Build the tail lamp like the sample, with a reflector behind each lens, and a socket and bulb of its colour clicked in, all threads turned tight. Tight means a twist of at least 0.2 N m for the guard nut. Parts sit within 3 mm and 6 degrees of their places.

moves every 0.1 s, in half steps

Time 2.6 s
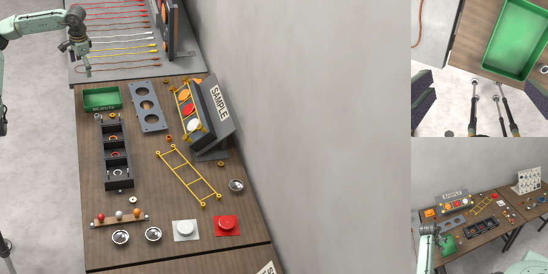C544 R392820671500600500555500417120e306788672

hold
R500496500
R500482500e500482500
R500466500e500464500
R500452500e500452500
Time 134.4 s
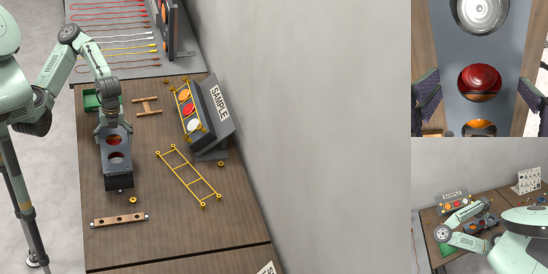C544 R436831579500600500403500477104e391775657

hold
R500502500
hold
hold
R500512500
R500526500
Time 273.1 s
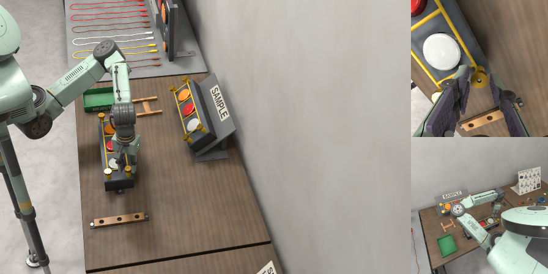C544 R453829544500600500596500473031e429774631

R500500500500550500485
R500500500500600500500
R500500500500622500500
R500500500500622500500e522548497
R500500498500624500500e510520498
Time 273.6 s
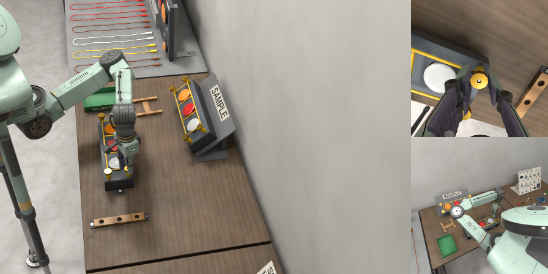C544 R453829544500600500548500412024e433785631

R500500498500622500500e504508500
R500500500498624500500e498498500
R500500500498624500500e502506498
R500500500498626500500e498500502
R500500498498624500500e500500500
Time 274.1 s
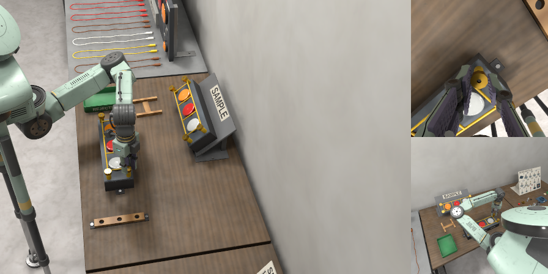C544 R453829544500600500442500419024e434786631

R500500498498622500500e498498502
R500500498498622500500e502506500
R500500498498626500500e500502500
R500500498498626500500e496494502
R500500498498626500500e500502500
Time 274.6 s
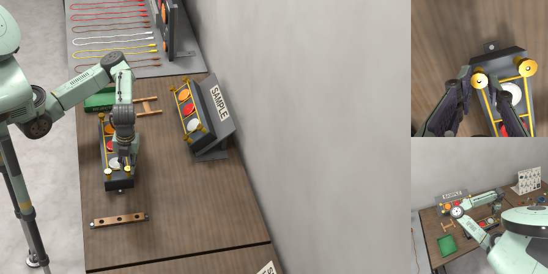C544 R453829544500600500401500517024e434785631

R500500498498624502500e500498498
R500500498498624502500e504508498
R500500498498626500500e500500500
R500500498498624500500e502504498
R500500498498626500500e498494498
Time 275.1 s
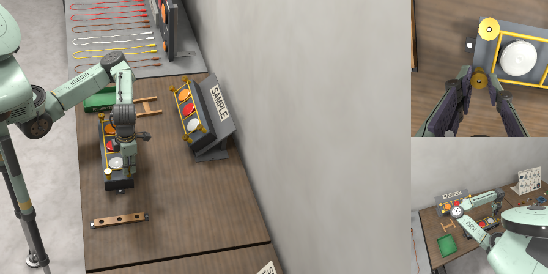C544 R453829544500600500472500596024e434786631

R500500498498626500500e502506498
R500500498498624500500e500500500
R500500498498622500500e506514498
R500498498498618502500
R500498498498576502500
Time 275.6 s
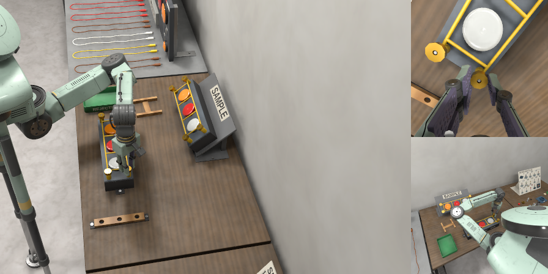C544 R453829544500600501573499568024e435789630

R500498498498522500510e502508500
R500498498498456500507
R500500498500404500500e484462507
R500500500500380500500e478450507
R498500502500374500500e472442507
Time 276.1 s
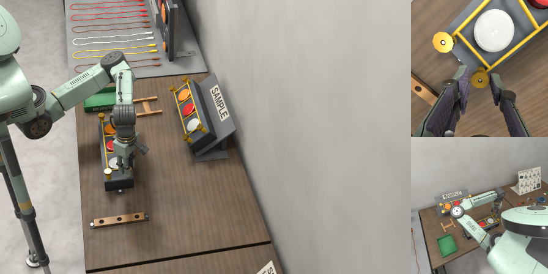C544 R453829544500600500538500593031e433784630

R498500502500376500500
R500500500500376500500e488474501
R500500500500376500500e492486500
R500500500500374500500e498498502
R500500500500374500500e500500500
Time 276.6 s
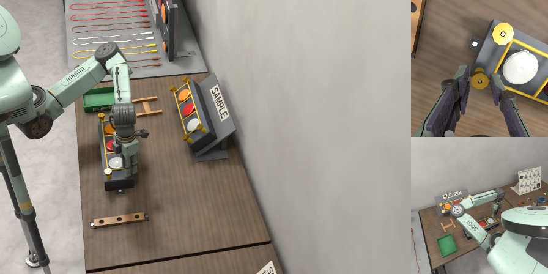C544 R453829544500600500432500573031e430776631

R500500500500378500500e500498498
R500500500500376500500e500502500
R500498500500376500500e498496500
R500500500500378500500e500500500
R500500500500378500500e504508500
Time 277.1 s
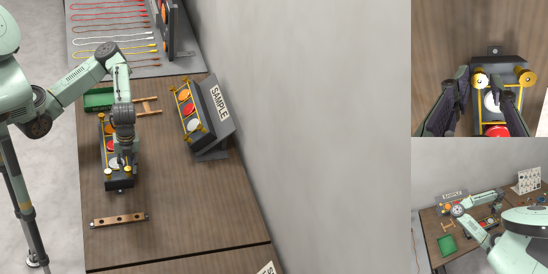C544 R453829544501600500404500471031e429776631

R500500498500378500500e502500498
R500500500500376500500e502502498
R500500500500374500500e498494498
R500500500500376502500e500500500
R502500500500376502500e500498498
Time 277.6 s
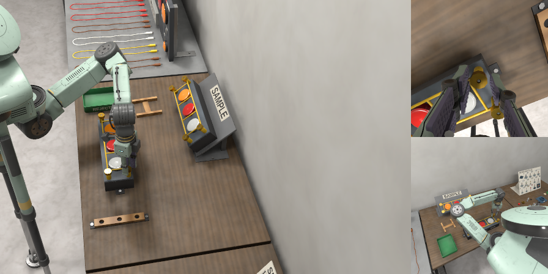C544 R453829544500600500484500401031e430776631

R500500500500376500500e500500500
R500500500502376500500e504508502
R500500500500376500500e502504500
R502500500500374500500e500500500
R500500500500382500500
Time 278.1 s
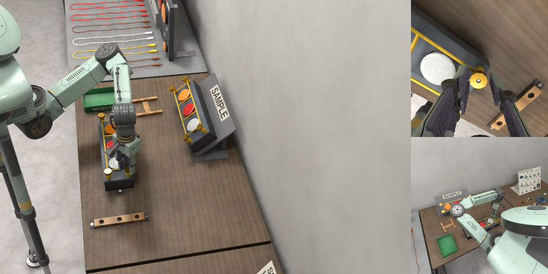C544 R453829544500600500583500444031e430776631

R500500500500428500500
R500500500500480500485
R500500500500544500500
R500500500500596500500
R500500500500622500500
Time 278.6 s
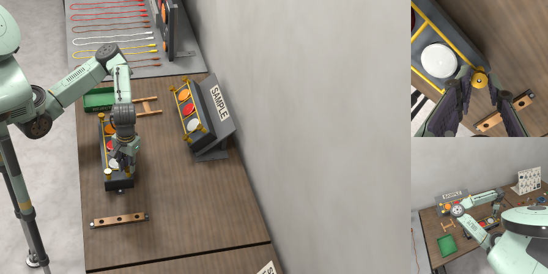C544 R453829544500600500582500443025e431779631

R500500498500626500500e524552497
R500500498500624500500e510522498
R500500500498624500500e502508500
R500500500498624500500e496496502
R500500500498626500500e502508500
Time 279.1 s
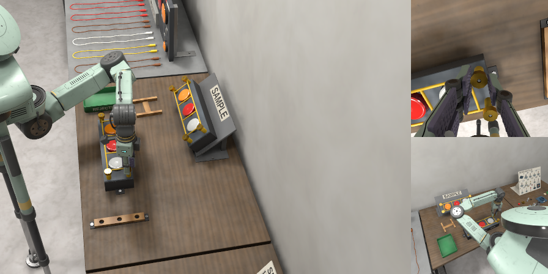C544 R453829544500600500483500401024e434785631

R500500500498624500500e500502500
R500500498498626500500e500502502
R500500498498624500500e498498502
R500500498498626500500e502506500
R500500498498624500500e500504502
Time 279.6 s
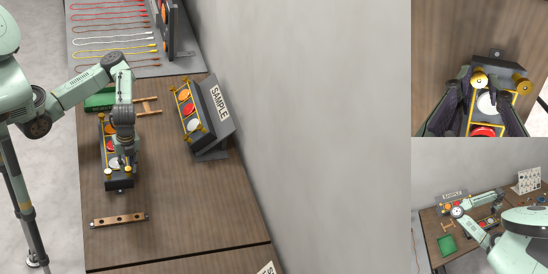C544 R453829544500600500404500471024e434785631

R502500498498626500500e498498502
R502500498498624500500e500502500
R502500498498626500500e498496500
R500500498498626502500e502506500
R500500498498626500500e500502500
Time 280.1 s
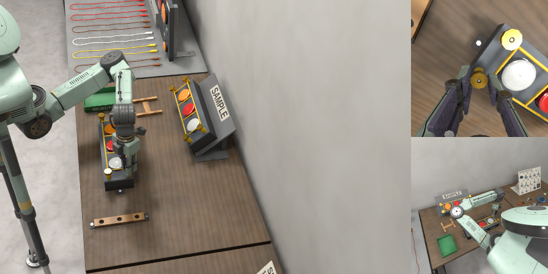C544 R453829544500600500433500574024e434785631

R500500498498624500500e502504498
R500500498498626500500e498492498
R500500498498626500500e504506496
R500500498498618500500e498496500
R500500498498574500500
